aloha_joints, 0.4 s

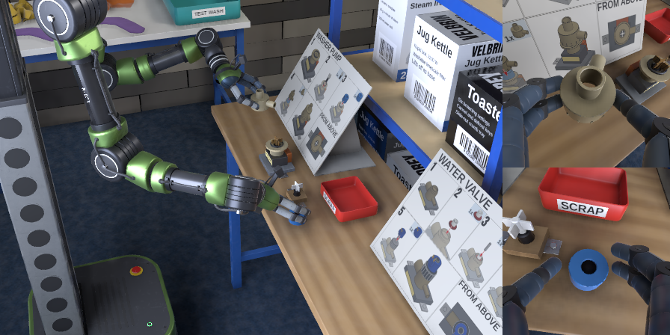R joints 43 4 91 55 -97 19, 546 -429 884, 80 2 -60, 16 -97 18, 55, tips 0 -37 145, 12 35 147, -12 36 146. L joints -9 4 104 59 -84 49, 585 -6 977, 65 -48 -59, -59 -81 0, 48, tips 0 34 145, 12 -31 146, -12 -31 146. Torso joints 667. Base. Camera 54 -1584 1904, 25 78 -58, 95 -31 -1
[-0.156, 0.077, 1.811, 1.034, -1.466, 0.851, 0.38, 0.000, 0.034, 0.145, 0.012, -0.031, 0.146, -0.012, -0.031, 0.146, 0.757, 0.072, 1.592, 0.963, -1.695, 0.333, 0.44, 0.000, -0.037, 0.145, 0.012, 0.035, 0.147, -0.012, 0.036, 0.146, 0.667, 0.000, 0.000, 0.000]

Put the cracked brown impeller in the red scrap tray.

[-0.156, 0.077, 1.811, 1.034, -1.466, 0.851, 0.26, 0.000, 0.001, 0.135, 0.012, -0.004, 0.137, -0.012, -0.005, 0.137, 0.578, 0.049, 1.885, 0.872, -1.725, 0.864, 0.22, 0.000, -0.023, 0.145, 0.012, 0.022, 0.147, -0.012, 0.023, 0.146, 0.667, 0.000, 0.000, 0.000]
